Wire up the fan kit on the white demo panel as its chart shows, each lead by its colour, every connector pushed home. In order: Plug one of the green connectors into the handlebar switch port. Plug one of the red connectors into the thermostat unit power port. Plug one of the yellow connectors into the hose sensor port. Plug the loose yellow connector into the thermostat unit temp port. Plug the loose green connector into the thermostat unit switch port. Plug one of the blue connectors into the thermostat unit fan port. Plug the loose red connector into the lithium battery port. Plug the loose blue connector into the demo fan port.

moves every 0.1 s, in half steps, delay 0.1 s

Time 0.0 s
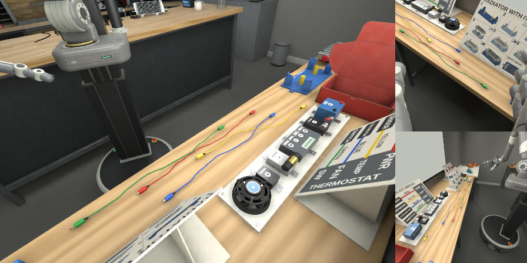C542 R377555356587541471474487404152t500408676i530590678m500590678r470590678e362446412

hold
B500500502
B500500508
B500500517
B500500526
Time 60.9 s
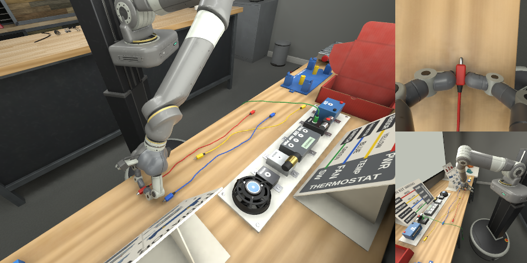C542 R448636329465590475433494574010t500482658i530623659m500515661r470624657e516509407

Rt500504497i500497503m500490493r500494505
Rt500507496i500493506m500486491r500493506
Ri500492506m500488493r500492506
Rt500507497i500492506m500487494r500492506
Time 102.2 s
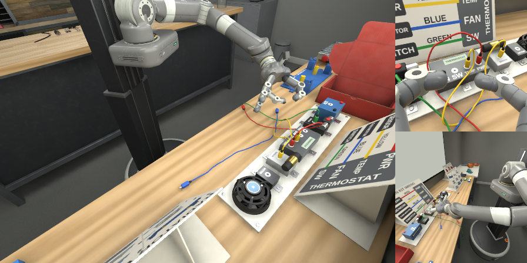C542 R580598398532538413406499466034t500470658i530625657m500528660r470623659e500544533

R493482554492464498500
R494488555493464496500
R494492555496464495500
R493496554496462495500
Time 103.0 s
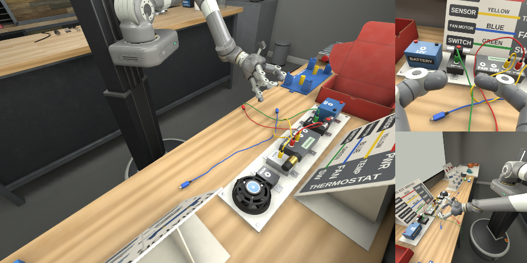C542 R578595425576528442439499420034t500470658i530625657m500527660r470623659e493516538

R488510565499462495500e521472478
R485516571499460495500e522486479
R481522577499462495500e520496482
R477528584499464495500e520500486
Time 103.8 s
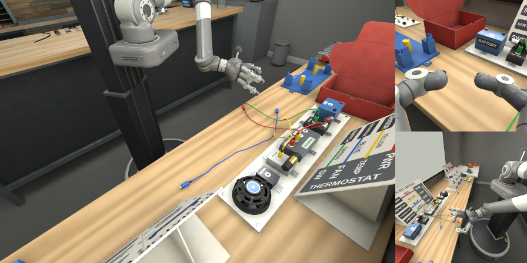C542 R567607462595522478477500403034t500470658i530625657m500527660r470623659e492514538

R455564566502520508500
R456570557504530512500
R457572544505534515500e467492515
R460572532505534515500
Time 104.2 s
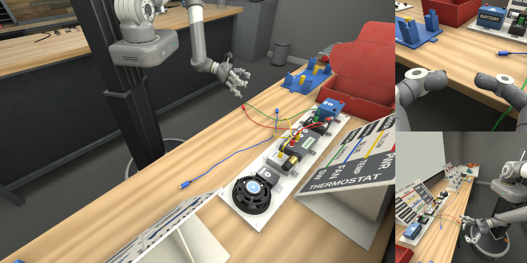C542 R557622475587529460459499409034t500470658i530625657m500527660r470623659e483513544

R462574519505536515500
R467580508507536516500
R469584500508536514500
R472588492508536514500
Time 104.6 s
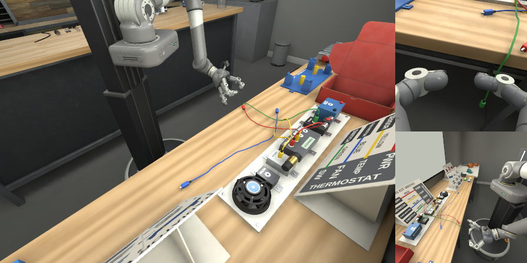C542 R549639477570539440436498423034t500470658i530625657m500527660r470623659e486517543

R474594484509534512500e559548468
R477598477510530511500
R481598470508524510500
R486596466506520509500
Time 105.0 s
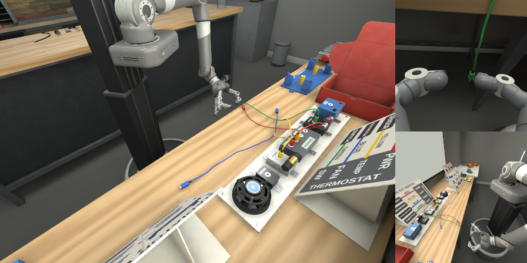C542 R543661472551547428420496440034t500470658i530625657m500527660r470623659e498531536

R494586464506512506500
R503570464
R505552473502502501500
R504536482502500501500
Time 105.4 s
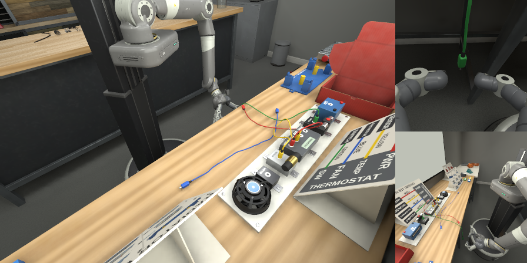C542 R542678465545550426416495445034t500470658i530625657m500527660r470623659e502546531

R504518490
R500504496
hold
hold
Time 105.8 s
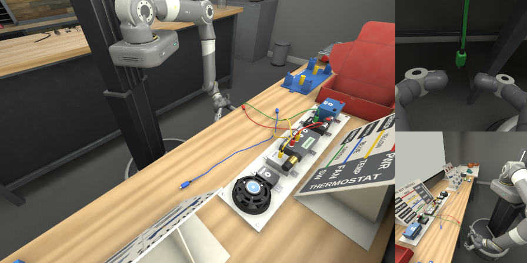C542 R543680463546550427417495445034t500470658i530625657m500527660r470623659e502548530

R506500490501496498500t500503500m500496500r500502498
R514502478502490497500t500501500i500499501m500498500
R514504473500488496500t500504499i500496504m500494498r500499501
R515502476500488496500t500500499i500500501m500499500r500502498
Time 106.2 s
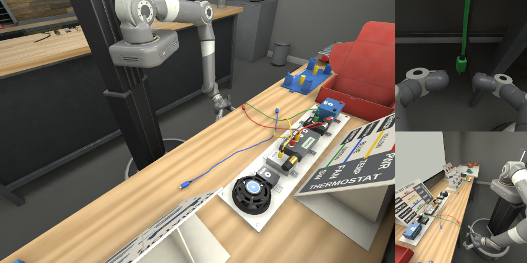C542 R545681459551550430420497440029t500472658i530624657m500525659r470622660e501551531

R516502477500488496500t500503498i500497503m500494498r500501499
R513502475502490497500t500501500i500501499m500500501r500503497
R509500485501492498500t500502500m500497500r500502498
Rt500501501i500503497m500502501r500504496
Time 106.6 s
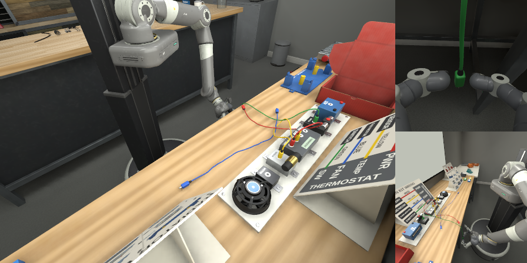C542 R548681455557549434425500434025t500474657i530621660m500522659r470621660e498554532

R500500500i500504496m500502501r500505496
hold
Rt500504501i500503497m500497501r500503497
Rt500505500m500495500r500501499
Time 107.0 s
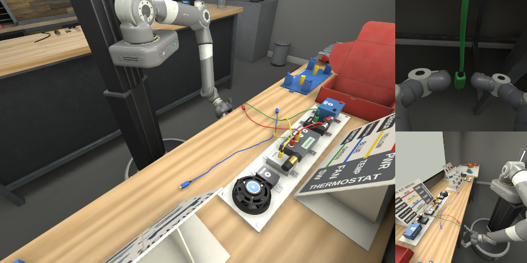C542 R548681455558549434425500434025t500475658i530621660m500523660r470624657e498554532

Rt500505500m500495500
Rt500504500m500495500
Rt500503500m500495500
Rt500503500m500495500
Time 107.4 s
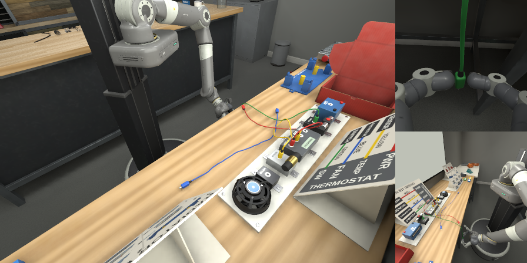C542 R548681455558549434425500434013t500480658i530620661m500516660r470625657e498554532

Rt500504500m500495500
Rt500499500m500499500
Rt500502498i500503497m500495497r500497502
Rt500505496i500499501m500490494r500493506
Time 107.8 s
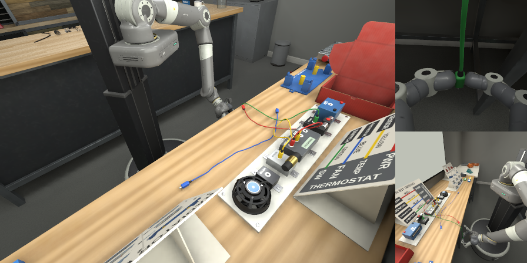C542 R548681455558549434425500434010t500480658i530620661m500514660r470624658e498554532

Rt500508495i500495504m500487492r500493506
Ri500493505r500492506
Rt500509496i500492506m500488494r500492506
Ri500492505r500492506
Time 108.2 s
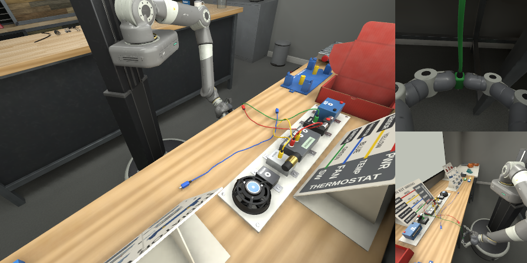C542 R548681455558549434425500434007t500482657i530613666m500512659r470615665e498554532

Ri500492505r500492505
R499498502m500487494r500492505
R493486507i500493504r500492505
R487472518i500493504r500492505
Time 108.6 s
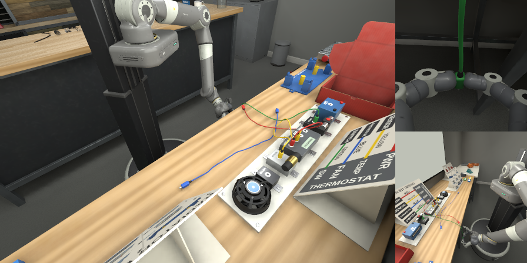C542 R547680456558549434425500434007t500482657i530605672m500513659r470605671e498553533

R483454525r500492504
R483436527
R483418527i500497501e491416518
R485408524498502499500r500497501
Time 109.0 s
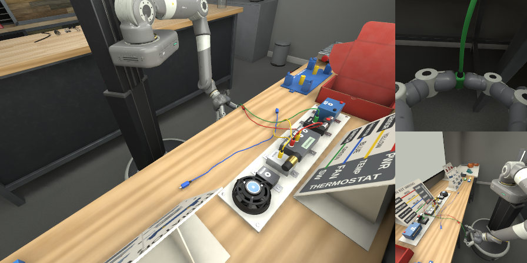C542 R544666462558549435425500434007t500482657i530599675m500513659r470597675e495538538

R491402518498504499500
R498398511498506499500i500497501
R502398504498508499500
R505398499498510499500
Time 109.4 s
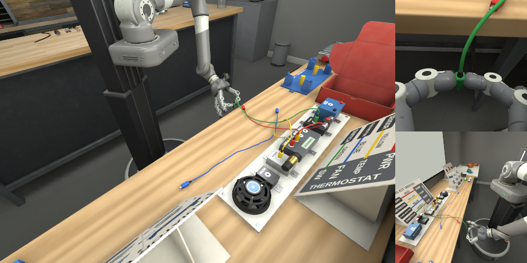C542 R543643465555549433423500436007t500482657i530596676m500513659r470595676e493515538

R509398494498514499500
R513398487498516499500e507396455
R516400477497518501500
R521404469497520501500
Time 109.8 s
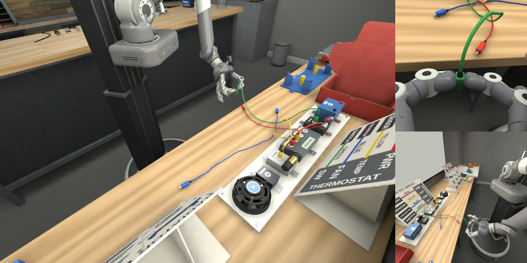C542 R545621462548549427417499445007t500482657i530595676m500513659r470595676e493491529

R526408462497522498500
R528412454497524498500
R532420444496526500500
R537426436496528500500
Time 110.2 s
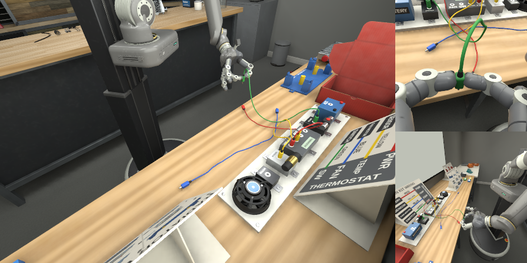C542 R550601452534547419408498460007t500482657i530595676m500513659r470595676e494475515

R541436429497528501500
R541446424498528499500
R542458416497528498500
R543468414496526500500
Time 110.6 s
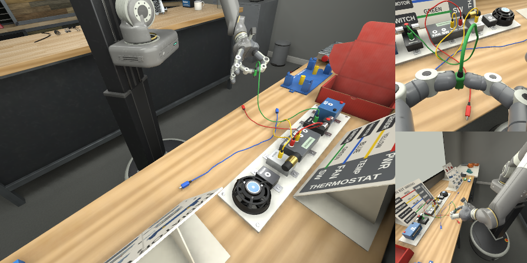C542 R559589435516546413402498481007t500482657i530595676m500513659r470595676e500471502

R544480409497524501500
R545488408498522499500
R545498408498518499500
R545504408498516499500
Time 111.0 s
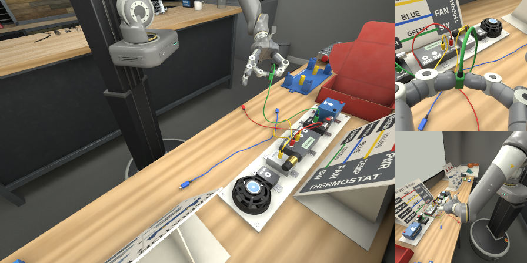C542 R568586414500545411400497499007t500482657i530595676m500513659r470595676e511476492

R545512408498514499500
R544522409498510499500
R543530414500506500500
R543538418501502498500
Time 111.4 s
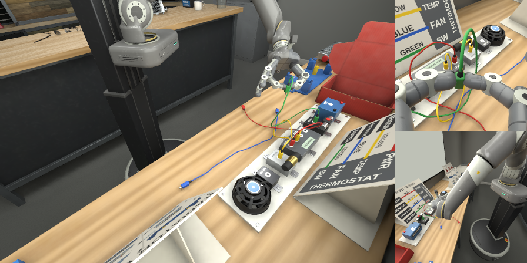C542 R578591394491544411400497509007t500482657i530595676m500513659r470595676e522487480

R541550424
R540558431
R533560445
R525558459
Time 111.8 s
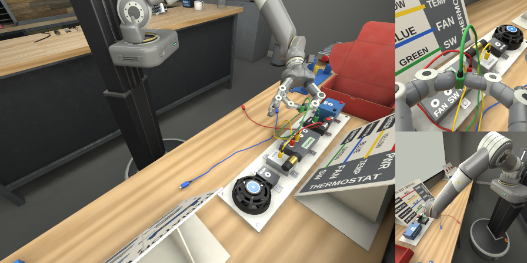C542 R586603378490544411401497510007t500482657i530595676m500513659r470595676e530502469

R517546473
R512534484
R506518494
hold
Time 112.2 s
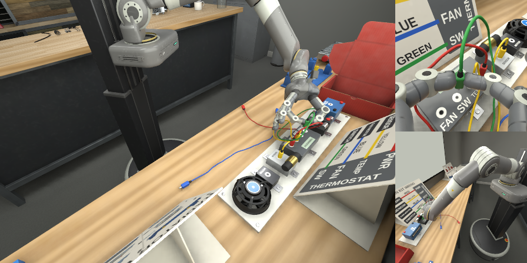C542 R588611373491544411400498509007t500482657i530595676m500513659r470595676e532510465

hold
R500500500
hold
R500506500t500512493i500501500m500481488r500501500
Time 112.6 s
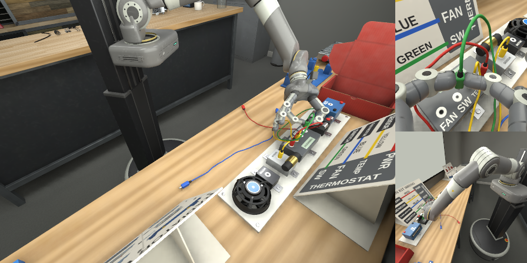C542 R589611373492544411400498508007t500482657i530595676m500513659r470595676e532510465

R501514503501500503500t500515491m500477485
R501520503502500504500t500516491i500499500m500476485r500499500
R502522501502500504500i500499500
R500520500
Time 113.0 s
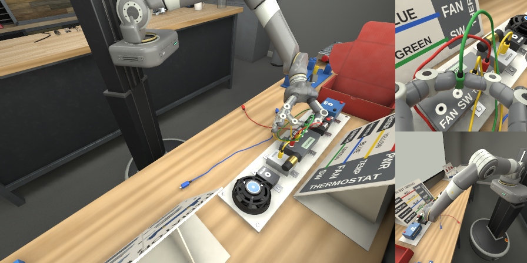C542 R589615374490545411400496509006t500483657i530595676m500512659r470595676e533513464

R500516500
R500512500
R500512500
R500510500
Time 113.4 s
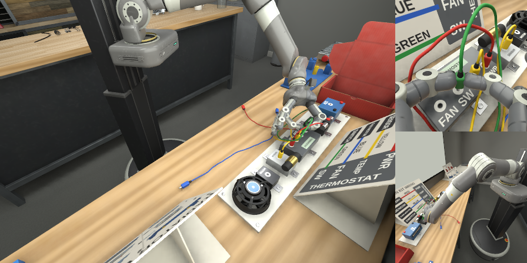C542 R589618374490545411400495508006t500483657i530595676m500512659r470594676e533515464

R500510500
hold
R497506501
hold
